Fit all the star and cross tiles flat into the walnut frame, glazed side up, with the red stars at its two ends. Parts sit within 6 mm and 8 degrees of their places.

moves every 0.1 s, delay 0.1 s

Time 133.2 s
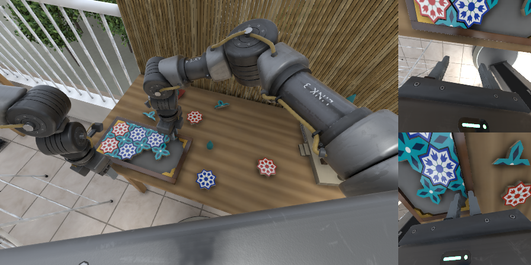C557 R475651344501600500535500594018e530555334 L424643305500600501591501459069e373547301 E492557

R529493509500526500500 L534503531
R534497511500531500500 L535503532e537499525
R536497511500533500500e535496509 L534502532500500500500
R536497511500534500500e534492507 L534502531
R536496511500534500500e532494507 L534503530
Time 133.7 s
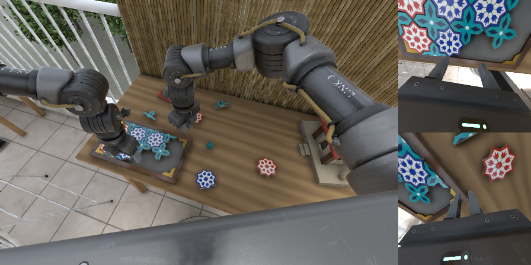C557 R490647348500600500576500565018e546553339 L441644320499600500591501459069e391547313 E492557

R537497512500534500500 L534503531
R537497512500534500500e534498504 L534503532
R537497512500535500500e532494503 L535502532
R536497511500535500500e532495501 L535503531
R537497511499534500500e533498500 L534503531
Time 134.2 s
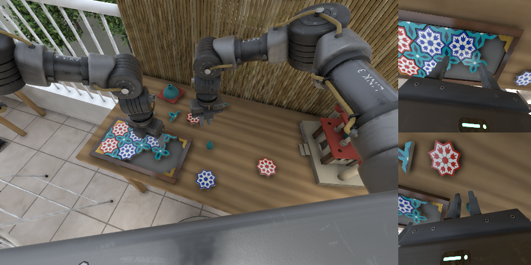C557 R509646354500600500600500509018e564551340 L459646337499600500591501459069e411549320 E492557

R537496512499534500500e533502499 L534503531
R537496512500534500500e532496497 L534503531
R536498511500534500500e529494497 L534503531
R535497511500534500500e528494497 L533503531
R536497511500534499500 L533504531
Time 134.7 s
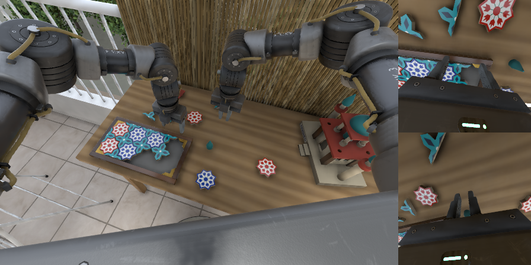C557 R528645360499600500587500450018e580550339 L477648353499600500591500459069e434552323 E492557

R536496512500534499500 L531509529
R536496511500533500500 L527514525
R534497510500531500500 L520515518
R529497509500527500500e520498495 L512513512
R520498507500520500500e512493497 L505510506
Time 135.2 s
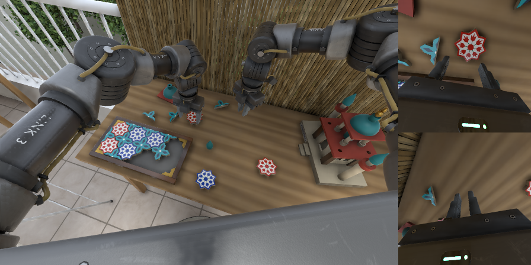C557 R546643366500600500544500410018e593550335 L490653365499600500591500459069e458560319 E492557

R512498504500512500500e507492498 L501506502
R506499502500506500500
hold
hold
hold
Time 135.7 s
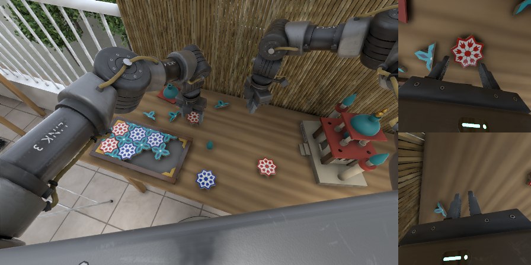C557 R551642368499600500529500404018e595548335 L491656366499600500591501459069e460562319 E492557

L500501499
L500504498
L500507498
L500508499500500500476
L500506500
hold
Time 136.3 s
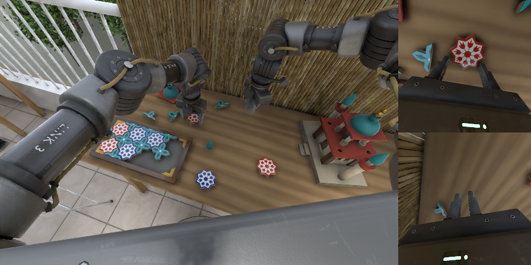C557 R551642368499600500530500404018e595548335 L491658366499600500591501459069e460564318 E492557

L500500499
hold
hold
R500500500500500500506 L500498500
R498500501 L500493500
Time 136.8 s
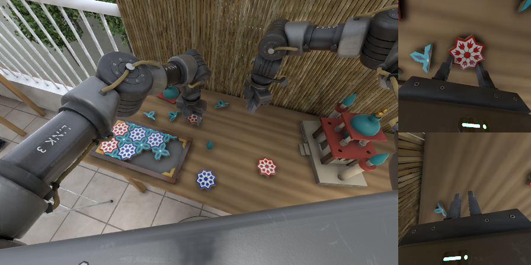C557 R551642368499600500530500405019e595548335 L492658365499600500591501459054e460564318 E492557

R495501502 L499486499500499500500
R489502505 L498480497500496500500
R485503508 L498476494500491500500
R482503510 L496478488500483500500
R482503511 L494482483500476500500
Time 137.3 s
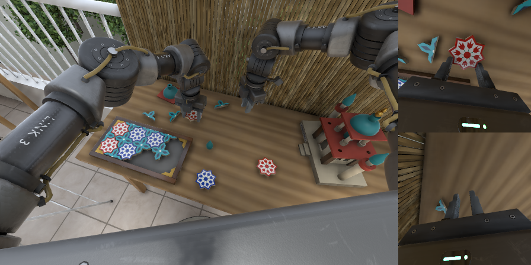C557 R545643371499600500530500404024e589549337 L491649363499600500596501471054e453556321 E492557

R481504511 L493489480500472499500e470493506
R481504511 L492495479500469499500e473494505
R482504510 L492499478499468500500e479494502
R482503511 L493500477499468500500e482495502
R481503511 L493500477500468500500e481496501
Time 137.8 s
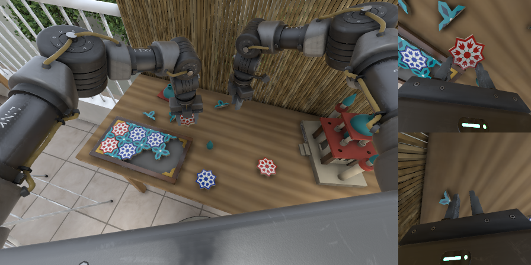C557 R536646377499600500530500404024e577552339 L487647352499600500597501525054e440553323 E492557

R481504511 L493500477500467500500e483497501
R481504511 L492500478499467500500e486495501
R481503511 L492500477499468500500e486498501
R481504511 L492500477500468500500e485497500
R482504510 L493500478500468500500e488496500
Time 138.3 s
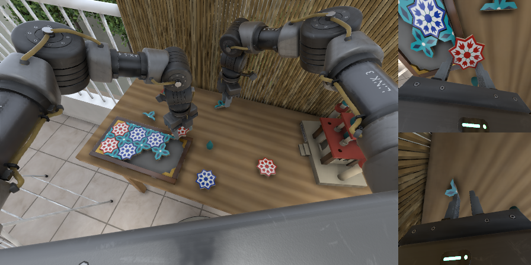C557 R526648383499600499530500404024e563554340 L483647340500600500567500574054e431552323 E492557

R483509509 L493503480500471500500
R485515508 L494507481500474500500
R489517507 L496510486499481500500
R493513505 L498511492499488500500
R497509502 L499509496
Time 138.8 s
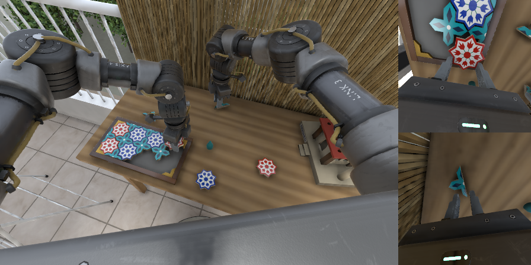C557 R519655386499600499530500405024e550561339 L481651332500600499533501594054e427556323 E492557

R500505500 L500505499
L500502500
R500501500
hold
R500500500
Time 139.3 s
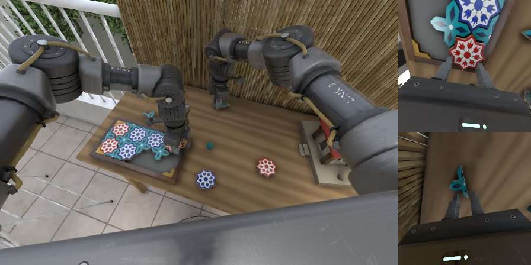C557 R519656387499600500530500404024e549562339 L480653332500600499532501595054e427557322 E492557

hold
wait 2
R500501499 L499500500500499500500
R500503498 L498501500
R500504498 L499503499
R500503499 L500505499
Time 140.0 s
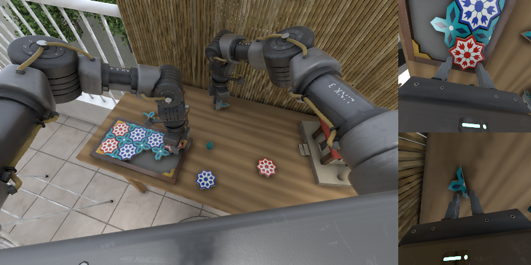C557 R519657386499600500530500404024e550563339 L480653332500600499531501595054e426558322 E492557

R500503500 L500506500
R500503500 L500506500
R500503500 L500505500
R500502500 L500504500
R500502500 L500503500
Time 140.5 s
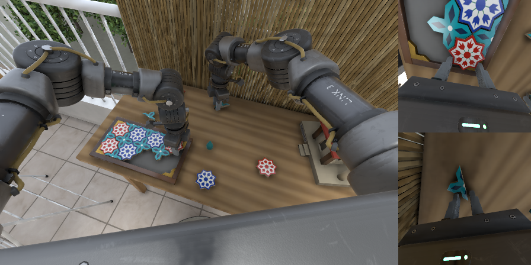C557 R519659386499600500530500404024e549564338 L480656332500600499531501595054e427560322 E492557

L500503499
hold
hold
R500500500500500500476 L500501500500500500510
L500501500500500500509
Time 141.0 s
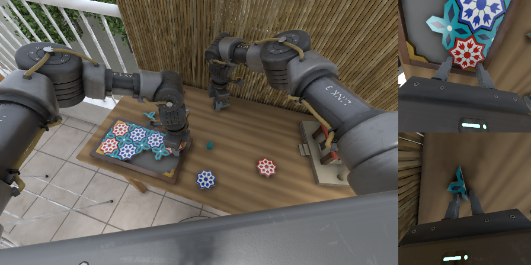C557 R519659386499600500530500404024e549564338 L480657332500600499531500595058e427561322 E492557

hold
L500500500
hold
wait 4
R501500500500500500515 L500500500500500500482
R501500500500500500495
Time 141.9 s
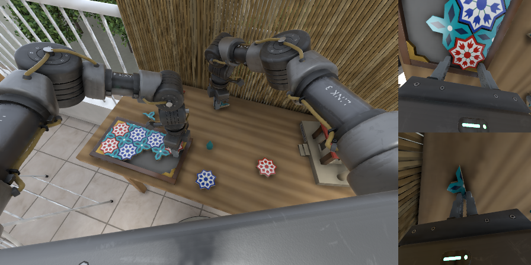C557 R519659386499600500530500404009e549564338 L480657332500600500531500595063e427561322 E492557

R501500500500500500495
R500500500500500500481 L500500499500500500508
hold
hold
hold
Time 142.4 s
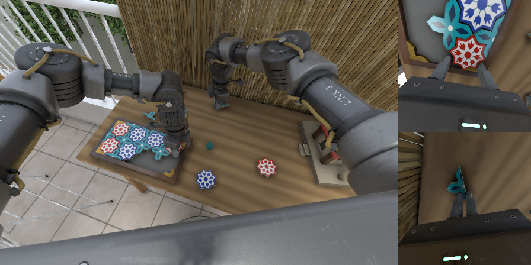C557 R520659386499600500530500404009e549564338 L480657332500600500531500595063e426561322 E492557

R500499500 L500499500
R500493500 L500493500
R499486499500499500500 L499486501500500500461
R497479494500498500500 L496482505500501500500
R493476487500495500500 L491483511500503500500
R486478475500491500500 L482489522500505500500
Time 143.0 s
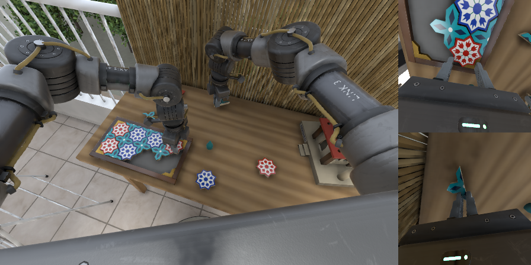C557 R518652384499600500533500406009e553558340 L478651334500600500533500594036e424556322 E492557

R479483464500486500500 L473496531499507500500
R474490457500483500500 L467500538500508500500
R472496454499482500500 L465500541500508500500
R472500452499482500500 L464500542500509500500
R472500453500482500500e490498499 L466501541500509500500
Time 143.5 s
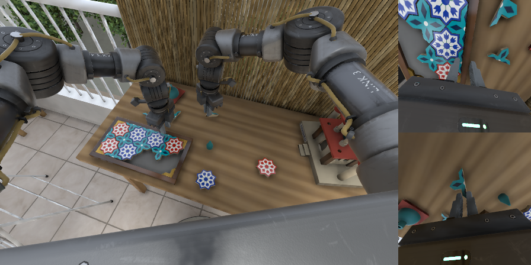C557 R506647363500600500558500419006e557553340 L462650353500600499546501589024e418553322 E492557

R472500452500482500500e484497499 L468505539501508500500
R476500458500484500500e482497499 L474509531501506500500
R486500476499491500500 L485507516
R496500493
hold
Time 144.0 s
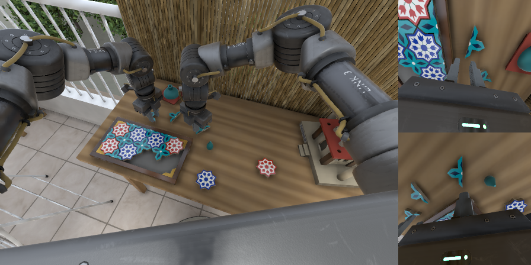C557 R496647347500600500574500433000e551553340 L452653366500600499553501585024e420555322 E492557

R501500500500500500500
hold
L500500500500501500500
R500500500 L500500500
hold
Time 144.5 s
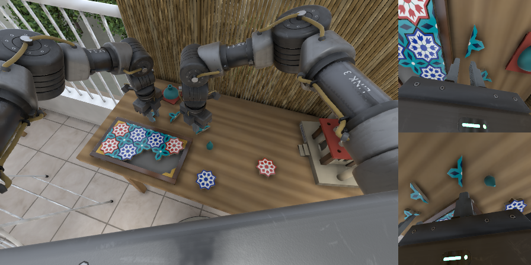C557 R496648347500600500574500433000e551553340 L452653366500600499554501584024e420555322 E492557

R501502501500501500500 L500500500
R502510505500507500500 L497500503
R503519509500513500500 L495502506500501500500
R503520511500516500500 L494506507
R503516511500515500524 L495510506500501500500
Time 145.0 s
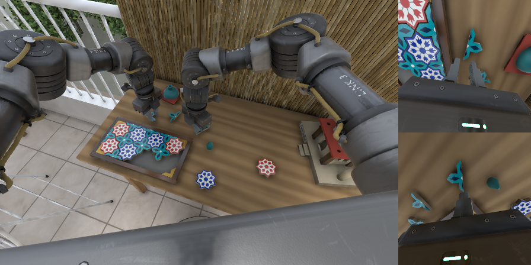C557 R497654350500600500563500422000e551558339 L450654367500600499555501584024e421556322 E492557

R502510507500510500500 L497509504
R500505502 L499505502
L500502500
R500500499
hold
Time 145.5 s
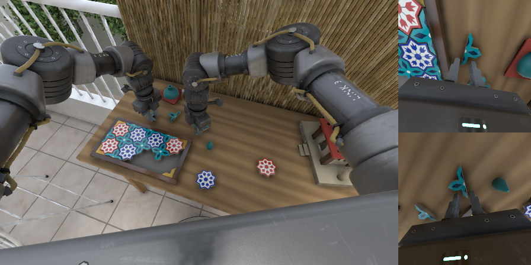C557 R498656352500600500556500417024e550560339 L449656369500600499555501583024e422558322 E492557

hold
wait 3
R500502500
R501504500
R501507500
R500508500500500500476
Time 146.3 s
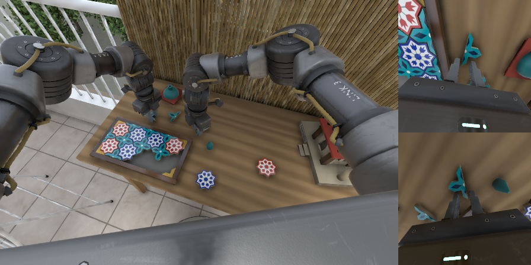C557 R498658352500600500556500417024e550561339 L449656368500600499555501583024e422558322 E492557

R500506500
hold
hold
hold
R500500499
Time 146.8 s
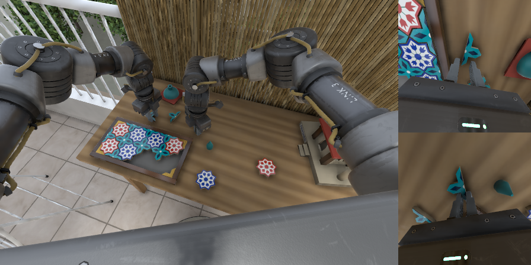C557 R498660352500600500556500417009e550563339 L449656368500600499555501583024e422558322 E492557

R500499499
R500493500
R500486500
R497480495500497500500
R494476488500494500500
R488478478500489500500
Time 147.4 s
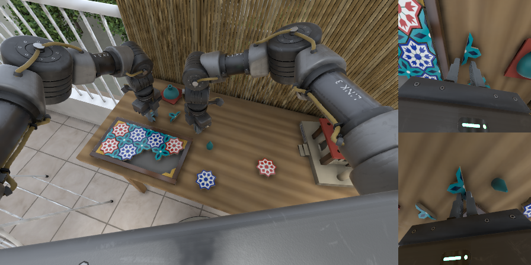C557 R497654350500600500558500419009e551558339 L449656368500600499555501583024e422558322 E492557

R482482469500484500500
R479490462500480500500e479490498
R478496460500479500500
R478500458500479500500
R477501459500479500500
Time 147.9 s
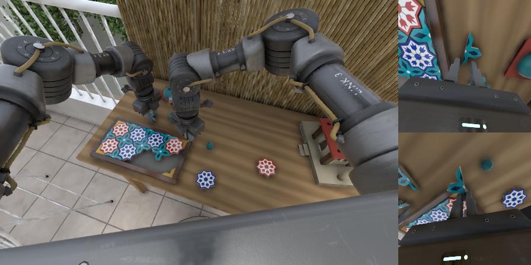C557 R488647333500600500580501440009e542554338 L449656368500600499555501583024e422558322 E492557

R479503462499480500500
R482506467499483500500
R487510476500488500500
R492511485500492500500
R496509494
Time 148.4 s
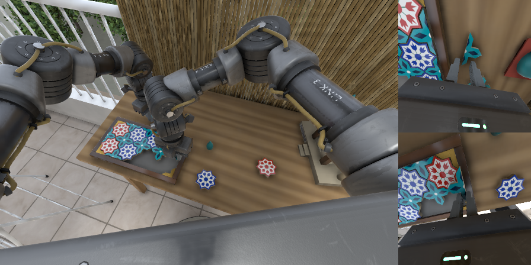C557 R479651317500600500594500466009e530557335 L449656369500600499555501583024e422558322 E492557

R499506498
hold
hold
hold
L500501500500501500500
R499501501500499500500 L499502500
